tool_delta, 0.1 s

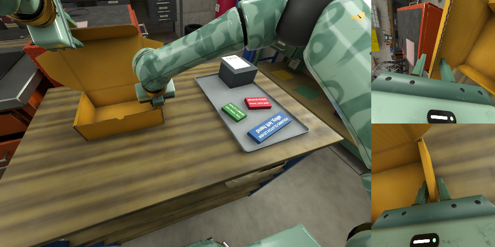R -105 349 396, -14 88 45, 96 0 28, 24. L -276 123 392, -22 58 78, 16 81 -56, 35. Base. Head -16 50. Camera 379, 0 77 64, 100 0 0

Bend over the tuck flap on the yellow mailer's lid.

R512499480499494501500 L479500497499499500501 B500500500 E501500
